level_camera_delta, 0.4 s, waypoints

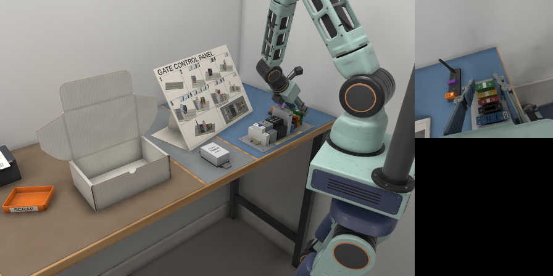R 350 548 1210, 53 71 47, 65 1 -76, 48. Base. Camera 617, 0 49 87, 100 0 0

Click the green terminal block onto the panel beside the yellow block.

R500515500500500500490 B500500500
